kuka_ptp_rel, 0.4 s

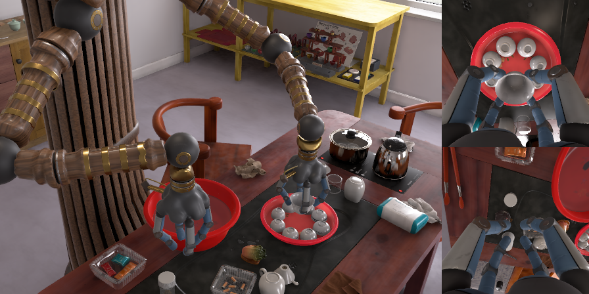R joints 89 62 -103 122 60 -95 -8, 489 -431 220, -1 0 -100, 74 68 0, 37, tips 0 -28 179, 28 0 179, 0 28 179, -28 0 179. L joints 24 60 -98 80 62 -78 83, 682 33 92, 0 0 -100, -92 -38 0, 66, tips 0 40 178, 41 0 178, -1 -45 178, -43 0 178. Torso joints 479. Base. Camera 966 -1289 1108, -34 78 -52, 91 41 2

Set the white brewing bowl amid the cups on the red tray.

R: PTP_REL {A1 0.02, A2 -0.04, A3 -0.09, A4 -0.05, A5 -0.08, A6 0.07, A7 -0.03}
R: GRIP(36.5)
L: PTP_REL {A1 -1.53, A2 -1.84, A3 -1.08, A4 -4.30, A5 -0.86, A6 3.22, A7 -1.38}
L: GRIP(51.0)
L: SET_ring({ring_x 0.1, ring_y -1.6, ring_z -0.1})
SET_torso({t1 0.9})
